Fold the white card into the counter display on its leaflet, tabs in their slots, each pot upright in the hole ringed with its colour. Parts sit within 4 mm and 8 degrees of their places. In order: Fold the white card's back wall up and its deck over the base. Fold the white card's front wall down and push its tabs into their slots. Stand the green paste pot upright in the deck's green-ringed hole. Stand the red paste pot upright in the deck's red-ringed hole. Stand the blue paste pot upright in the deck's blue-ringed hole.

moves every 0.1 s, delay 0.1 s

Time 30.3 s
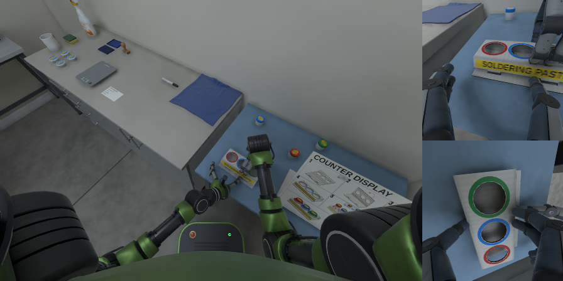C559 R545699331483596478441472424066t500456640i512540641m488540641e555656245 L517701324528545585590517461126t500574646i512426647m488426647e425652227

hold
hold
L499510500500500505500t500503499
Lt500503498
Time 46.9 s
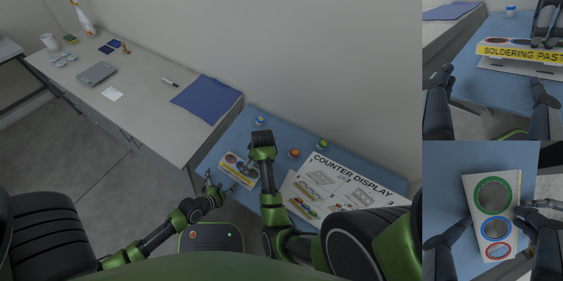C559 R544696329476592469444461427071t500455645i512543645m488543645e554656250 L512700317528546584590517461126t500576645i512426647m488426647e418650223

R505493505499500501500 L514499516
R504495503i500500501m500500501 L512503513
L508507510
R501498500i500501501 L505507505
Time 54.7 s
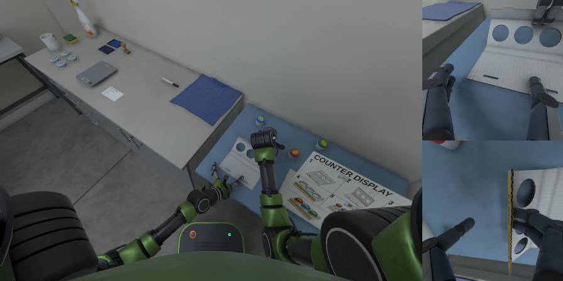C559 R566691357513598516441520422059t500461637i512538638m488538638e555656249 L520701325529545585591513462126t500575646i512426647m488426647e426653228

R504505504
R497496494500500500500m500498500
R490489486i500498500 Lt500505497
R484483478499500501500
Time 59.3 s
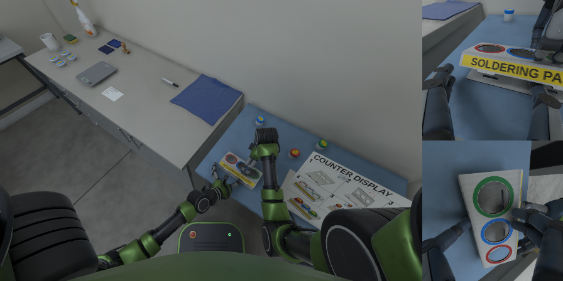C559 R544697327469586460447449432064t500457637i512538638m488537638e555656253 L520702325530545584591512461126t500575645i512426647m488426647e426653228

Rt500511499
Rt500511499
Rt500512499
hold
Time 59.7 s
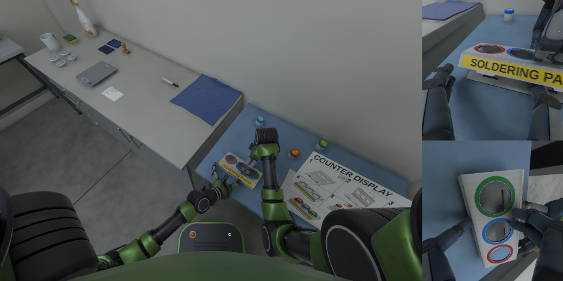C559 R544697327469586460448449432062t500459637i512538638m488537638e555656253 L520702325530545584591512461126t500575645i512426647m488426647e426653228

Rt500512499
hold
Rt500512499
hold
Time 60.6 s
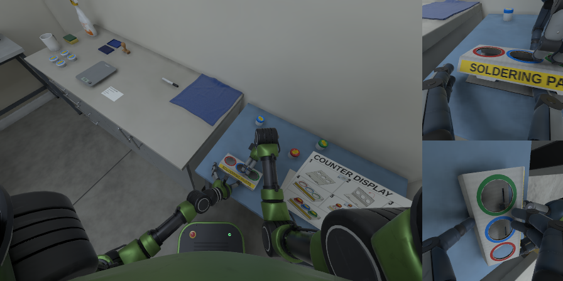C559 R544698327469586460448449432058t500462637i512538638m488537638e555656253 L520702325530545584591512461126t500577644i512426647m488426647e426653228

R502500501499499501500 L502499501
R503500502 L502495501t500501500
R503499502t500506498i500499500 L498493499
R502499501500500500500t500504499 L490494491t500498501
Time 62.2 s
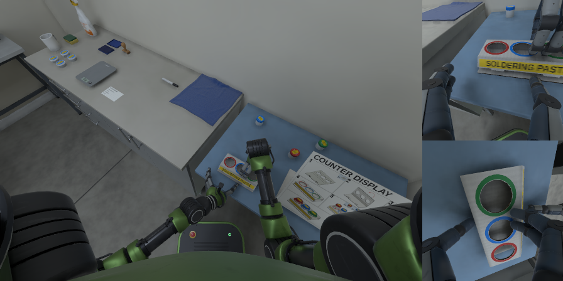C559 R544700328484597480441475423057t500462637i512536638m488537638e555656241 L513699316527546584590518461126t500575645i512426647m488426647e417649223

hold
L500500499
Ri500499500
Ri500499500
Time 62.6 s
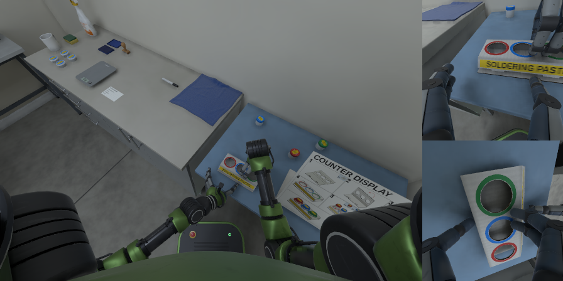C559 R544700327485597480441475423058t500462637i512536638m488538638e555656241 L513699316527546584590518461126t500575645i512426647m488426647e417649223

Ri500501500
hold
R500500499500499500500 L502500500500499500500
R500500498500496500500 L507502500500496500500
R501500497499493500500 L512502501500493499500
R501499496498494501500i500501500 L514501505
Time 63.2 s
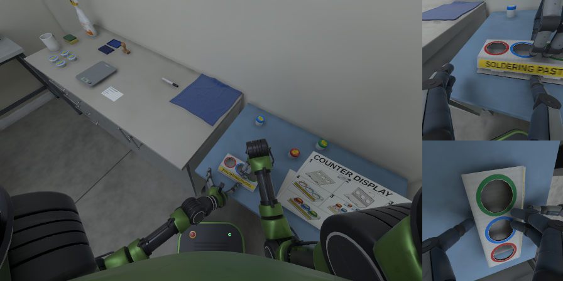C559 R544700327485597480444475421058t500462637i512537638m488538638e555656241 L514700316525546585591518463126t500575645i512426647m488426647e417650224

R500499497497497502500 L511500508
R499499497 L508500509
R499500497498500502500 L505500507
hold
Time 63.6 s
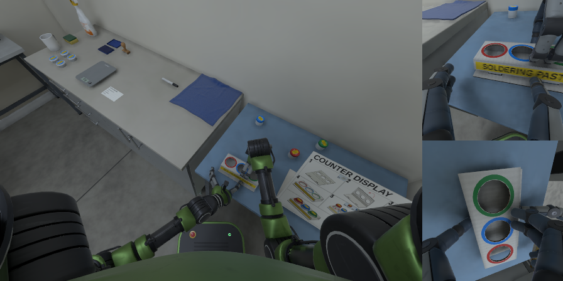C559 R544700326484596476447472420061t500459637i512537638m488538638e555656241 L517700318523546586593517466126t500575645i512426647m488426647e420651228

Rt500504500 L501499502501499500500
hold
Rt500505500 Lt500499501
Rt500506499
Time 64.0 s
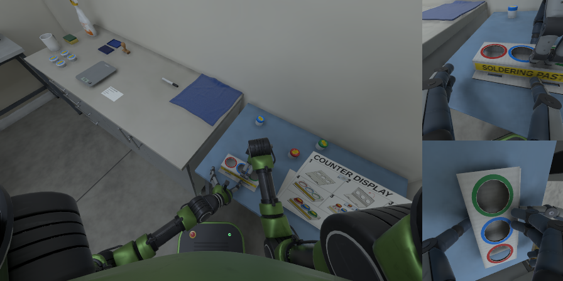C559 R544700326484596476447471420062t500459637i512537638m488538638e555656242 L518700319523546586593517466126t500576645i512426647m488426647e421652228

hold
Rt500506499 L500499502
hold
Rt500506500 L500499502t500498500
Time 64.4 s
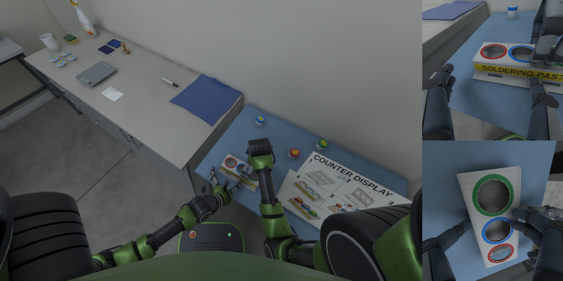C559 R544700326484596476447471420061t500460637i512538638m488538638e555656242 L518700319523546586592517466126t500576646i512426647m488426647e421651228

hold
Rt500507500
Lt500498501
Ri500499500 L500499500
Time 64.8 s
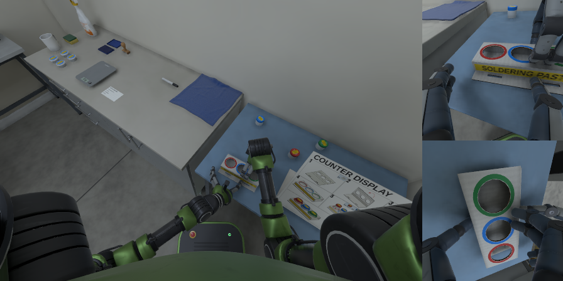C559 R544700326483596476447471420059t500461637i512538638m488538638e555656242 L518700319523546586592518466126t500576645i512426647m488426647e421652228

R499501498 L500498497
L500498494t500498501
R500501499501500499500 L499498494t500498501
R500501499t500504499 L499499495
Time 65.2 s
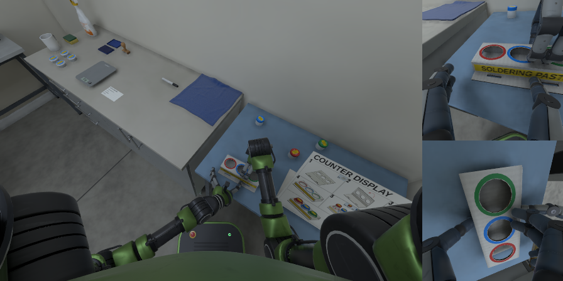C559 R544700326483596475448470420057t500463637i512538638m488538638e555656242 L518700317522546586593518466126t500574646i512426647m488426647e420651228

R500501499t500503499 L499501497
R500501499t500502499 L500504499
Rt500501499i500498500 L500508499t500501500
Ri500499500 L500511500
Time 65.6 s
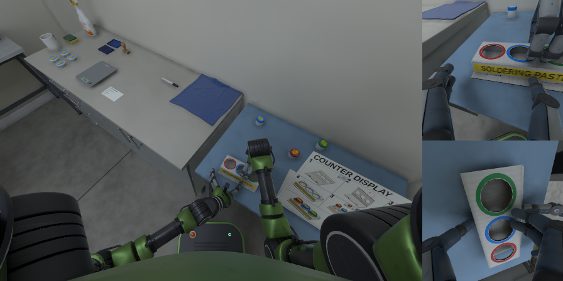C559 R544700327484596476447472420056t500464637i512538638m488538638e555656241 L518700316522546586593517467126t500574646i512426647m488426647e419651229

Rt500500499 L499515500
Rt500500501 L499517501t500503498
Rt500500501
Lt500505497
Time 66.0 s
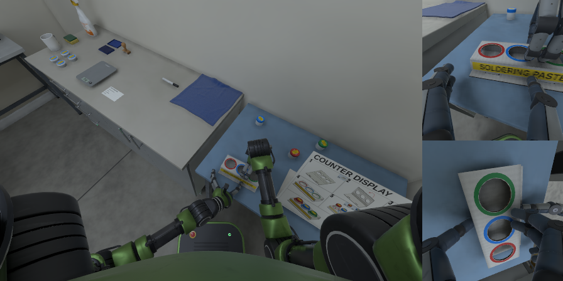C559 R545701327484596477447472420058t500462637i512537638m488538638e556656242 L519702317525544586594513467126t500571647i512426647m488426647e420651229

Rt500501500 L498514502t500507497
Ri500501500 Lt500508497
Lt500509497
hold
Lt500510496
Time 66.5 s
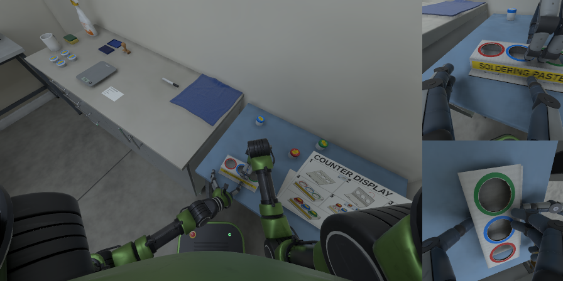C559 R545700327485596476447472420058t500462637i512537638m488538638e556656242 L519702316525544586594511467126t500571647i512426647m488426647e420651229

Rt500500499 Lt500511495
Lt500511495
Lt500512495
Lt500511495
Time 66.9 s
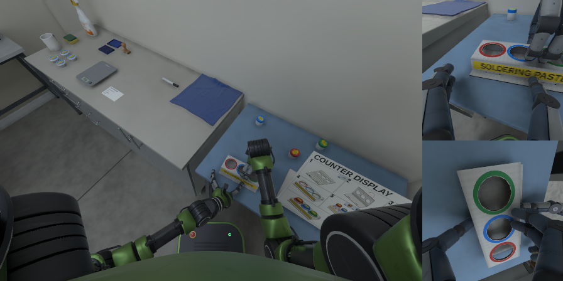C559 R545700327484596476447472420059t500461636i512538638m488538638e556656242 L519702317525544586594511468126t500575646i512426647m488426647e420651229

hold
Rt500501500 Lt500504497
Rt500500501i500499500 Lt500502499
Lt500499500
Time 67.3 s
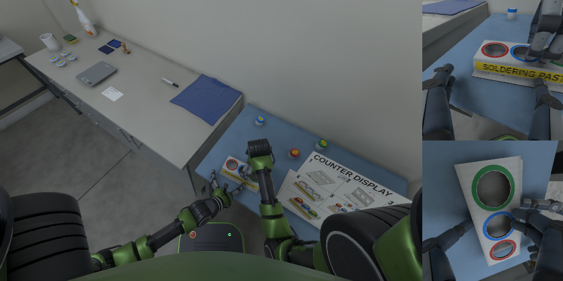C559 R545700327484596476447472420059t500462636i512538638m488538638e555656242 L519702317524544586594511468126t500582642i512426647m488426647e420651229

R501500500 Lt500497501
Lt500496502
Lt500494503
L497510501t500493504
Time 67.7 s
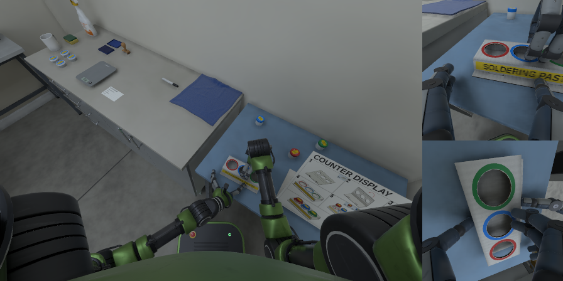C559 R545700327484596476447472420059t500461637i512537638m488538638e555656242 L519702317525545586594511468126t500582642i512426647m488426647e420651229

L497508501t500492504
L497508501t500491505
Lt500490505
Lt500489505
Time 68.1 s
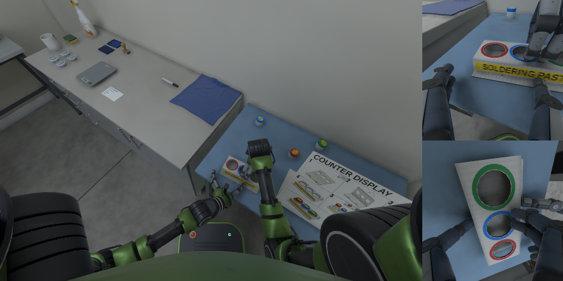C559 R545700327484596476447472420059t500461637i512537638m488538638e555656242 L519702316525545586594512467126t500581643i512426647m488426647e419651229

Lt500488505
Lt500488505
Lt500487505
Lt500487505
R500500501 Lt500486505
Lt500487504
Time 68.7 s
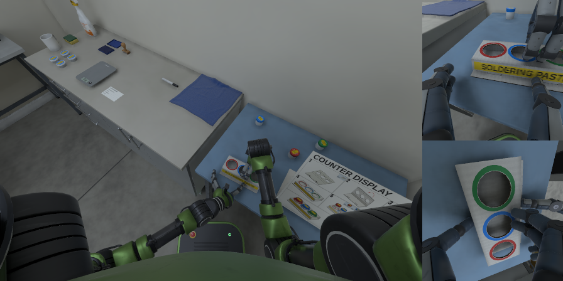C559 R544700327484596477447472420059t500461637i512537638m488538638e555656242 L519702316525545586594512467126t500577645i512426647m488426647e419651230

Ri500501500 Lt500488504
hold
hold
hold
R502500498500497500500 L496511502
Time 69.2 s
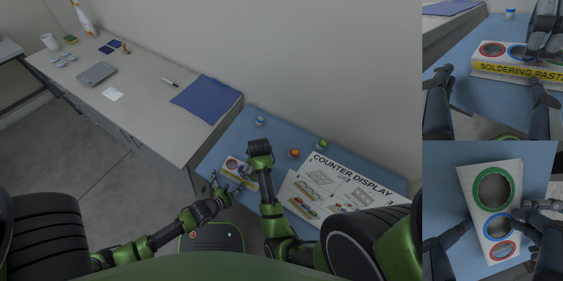C559 R545700327484596476447472420059t500461637i512538638m488538638e555656242 L519702316525545586594512467126t500574646i512426647m488426647e419651230

R504500497500494500500 L497511501t500491503
R503500496499494500500 L497512501
R500500496 Lt500493503
R498500495499499501500t500501499i500499500
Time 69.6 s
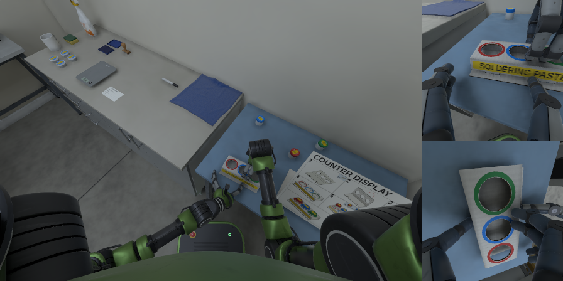C559 R545700326486596475452471417060t500460637i512538638m488538638e555656241 L520702316525544586594512467126t500572646i512426647m488426647e419651230

R498500495 Lt500495502
R498500495499500501500 Lt500496502
R498500495t500505499
R497500495 Lt500497501
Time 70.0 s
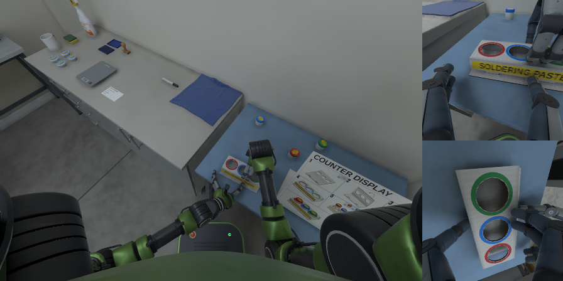C559 R545700325485596475452471417063t500457637i512537638m488538638e555656240 L520702316525544586594511467126t500572647i512426647m488426647e419651230

R497501495t500508499 L496512503t500498501
R498501495
Rt500510499 Lt500499500
Rt500511499 Lt500499500
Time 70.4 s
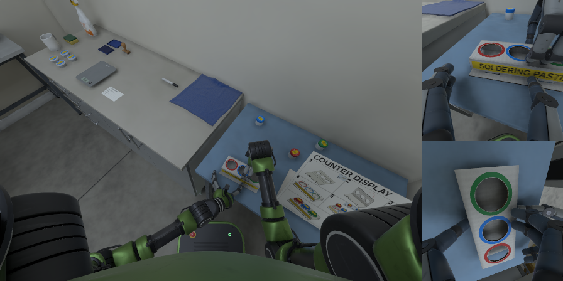C559 R544700324485596475452471417064t500456637i512537638m488538638e555656239 L520702315525544586594511467126t500572647i512426647m488426647e419651230

Rt500512499 Lt500501500
Rt500513499 Lt500501500
Rt500513499 Lt500502500
Rt500514499 Lt500502499
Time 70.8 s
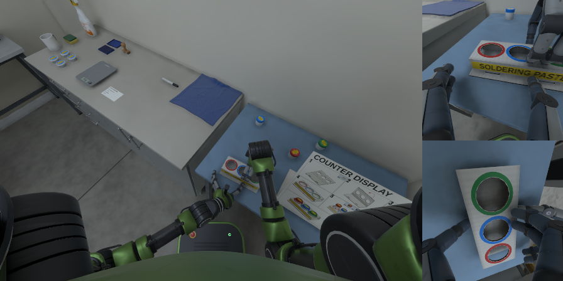C559 R545700324485596475452471417062t500458637i512537638m488538638e556656239 L520702315525544586594511467126t500572647i512426647m488426647e419651229

Rt500514499 Lt500503499
Rt500514499 Lt500503498
Rt500514498
Rt500514498 Lt500504498
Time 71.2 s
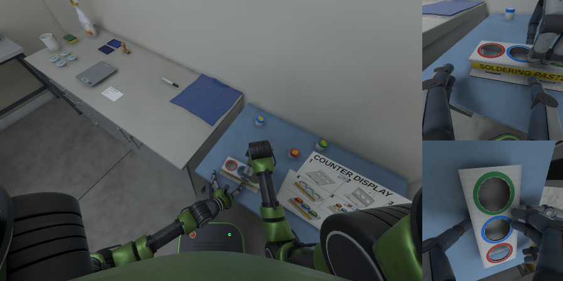C559 R545700324485596475452471417060t500460637i512537638m488538638e556656239 L520702315525544586594511467126t500573646i512426647m488426647e419651229

hold
Lt500504498
hold
Rt500514497 Lt500505498
L497511504501501507500
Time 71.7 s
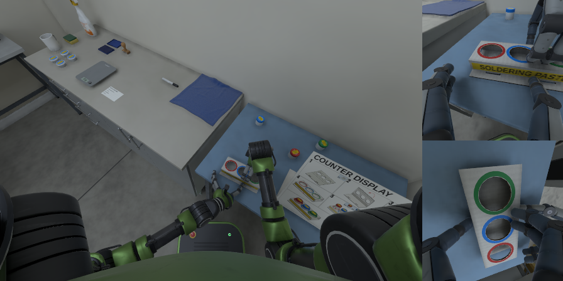C559 R545700324485596475452471417059t500461637i512537638m488538638e556656239 L520702315525544586594511467126t500574646i512426647m488426647e419651229

L497512505502502507500
L498512505502503507500
L498512505503503507500
Rt500511498 L498512505503503506500
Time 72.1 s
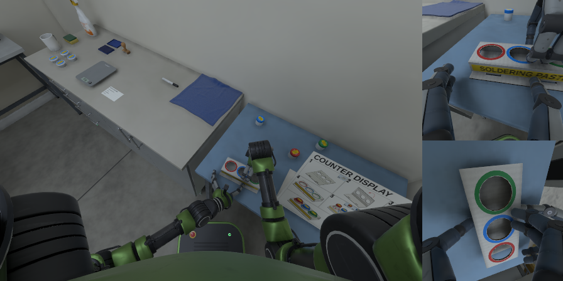C559 R545700324485596475452471417058t500463637i512537638m488538638e556656239 L520702315528543586593511465126t500575645i512426647m488426647e419651228

L497513505504503506500
L497513505504502505500
Rt500510498 L497513505505502505500
L497513505505502505500
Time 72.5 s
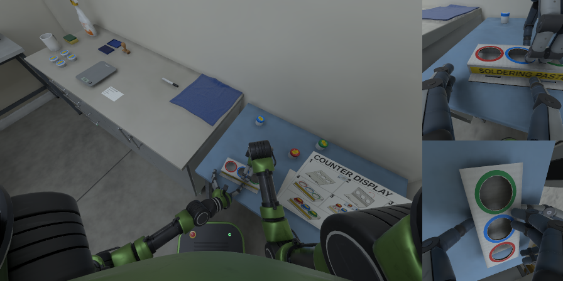C559 R545700324485596475452471417057t500463637i512537638m488538638e556656239 L520702316532539586592511461126t500575645i512426647m488426647e419651227

L497513505506502504500t500504498
Rt500509498 L496513505506502504500
R499501496 L496513505506501504500t500505498
L496513504506501504500
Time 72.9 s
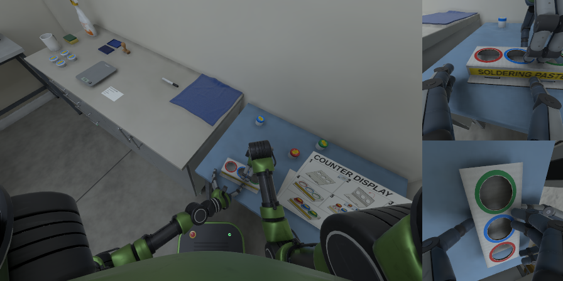C559 R545700324485596475452471417057t500463637i512537638m488538638e556656239 L520702316535535587591511459126t500575645i512426647m488426647e420651227

Rt500508499 L496513503506500503500t500504499
R498501496 L496513503506500503500
L497513502505499503500
Rt500508499 L497513501505499504500t500502499
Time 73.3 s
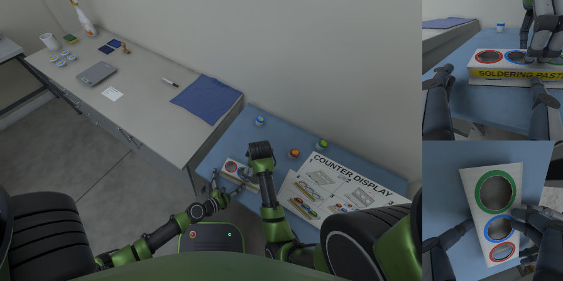C559 R544700323485596475452471417057t500463637i512537638m488538638e556656239 L520702317538529588590511458126t500577645i512426647m488426647e420651226

Rt500508499 L498513500504499504500t500501500
Lt500499500
hold
Rt500508498 Lt500498500
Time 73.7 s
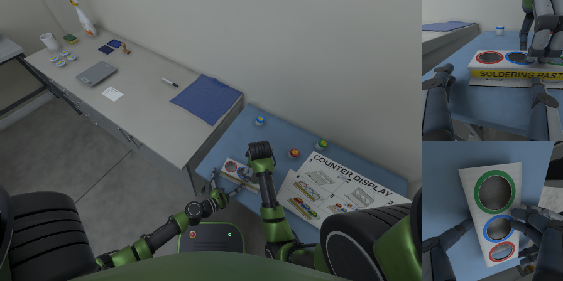C559 R544700323485596475452471417058t500462637i512537638m488538638e556656239 L519702317539525589590511457126t500578645i512426647m488426647e421651226

hold
Lt500497501
hold
Lt500496502
hold
Lt500495502
Rt500508499 Lt500495502
hold
R499501497 Lt500494503
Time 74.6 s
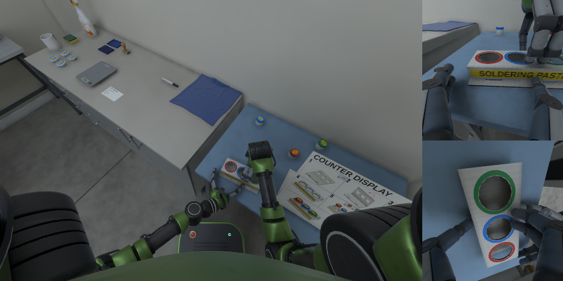C559 R544700323485596475452471417059t500461637i512537638m488538638e555656239 L519703317539525588590510457126t500577644i512426647m488426647e420651226

R499502496500500499500
R498503496501500499500 Lt500494503
R498504496502500499500 Lt500493503
R498504496502500499500i500501500
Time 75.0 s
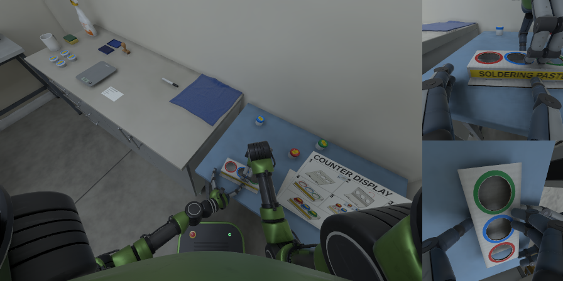C559 R544700323486596476452472417059t500461637i512537638m488538638e556656238 L520703317539525588590510457126t500577645i512426647m488426647e421651226

R499504497502500499500
R499505497 Lt500492503
R499505497501500499500i500500501m500499501
R499505497501500499500i500500501
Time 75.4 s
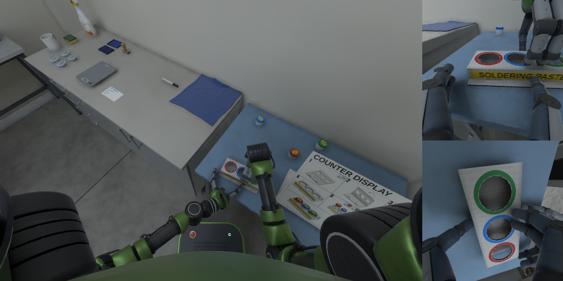C559 R544700324487597478452475416059t500462637i512538637m488538637e556656237 L520703317539525588590511457126t500576645i512426647m488426647e421651227

R499506496502500499500
Rm500498501 Lt500492503
hold
R499506497i500500502
